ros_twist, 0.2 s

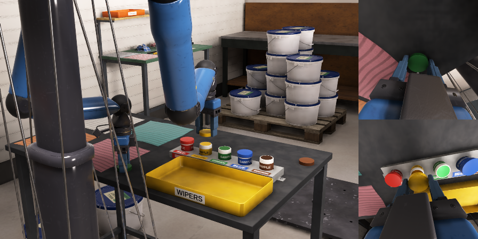R 478 -61 962, 0 0 -100, 0 -100 0, 51. L 249 139 863, 0 0 -100, -82 -58 0, 52. Base. Camera -801 -908 1485, 76 58 -30, 60 -80 -3

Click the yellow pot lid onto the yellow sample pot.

right_twist: {linear: {x: -0.006, y: 0.012, z: -0.032}, angular: {x: 0.00, y: 0.00, z: 0.00}}
right_gripper: {position: 0.041}
left_twist: {linear: {x: 0.000, y: 0.000, z: 0.000}, angular: {x: 0.00, y: 0.00, z: 0.00}}
left_gripper: {position: 0.042}
cmd_vel: {linear: {x: 0.000, y: 0.000}, angular: {z: 0.00}}
